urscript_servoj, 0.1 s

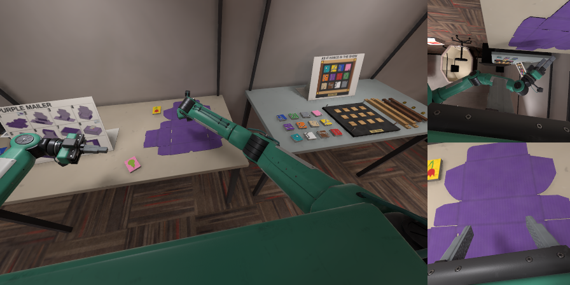R joints 60 0 -58 55 21 -64 43, 833 27 884, 64 6 -77, 11 -99 1, 90. L joints 26 61 -23 86 131 -82 90, 555 373 982, 4 -93 -36, 99 0 11, 0. Torso joints 663. Base. Camera 132 -10 1449, 63 -11 -77, -17 -99 0
servoj([1.0391, 0.0039, -1.0094, 0.9643, 0.3645, -1.1197, 0.7499]) # right
rq_move(46) # right
servoj([0.4457, 1.0640, -0.4046, 1.5043, 2.2932, -1.4272, 1.5711]) # left
rq_move(255) # left
set_torso([0.663])
set_base([0.000, 0.000, 0.0000])

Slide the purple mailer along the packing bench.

servoj([1.0120, -0.0110, -1.0409, 0.8894, 0.3559, -1.0305, 0.7562]) # right
servoj([0.4034, 1.0220, -0.3927, 1.4988, 2.3344, -1.3215, 1.6401]) # left
set_torso([0.661])
set_base([0.000, 0.000, -0.0001])
